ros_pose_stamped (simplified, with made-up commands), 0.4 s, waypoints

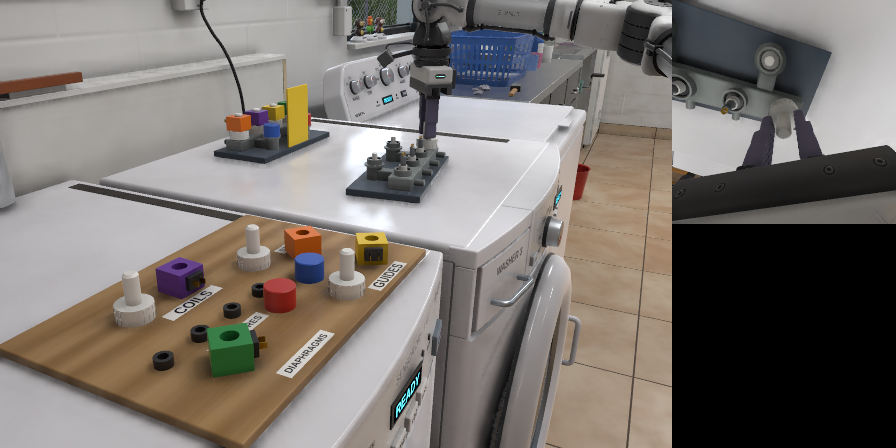R 709 -372 72, -1 0 -100, 60 -80 0, 25. Base. Camera 342 712 317, 43 -83 -36, -89 -46 0
pose: {position: {x: 0.7085, y: -0.3723, z: 0.0719}, orientation: {x: 0.948, y: 0.319, z: -0.003, w: 0.001}}
gripper: {position: 0.0249}
base: {forward: 0.0000, left: 0.0000, turn_left: 0.000}

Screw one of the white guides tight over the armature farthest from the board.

pose: {position: {x: 0.7083, y: -0.3728, z: 0.0719}, orientation: {x: 0.877, y: 0.481, z: -0.002, w: 0.000}}
gripper: {position: 0.0069}
base: {forward: -0.0001, left: 0.0000, turn_left: 0.000}
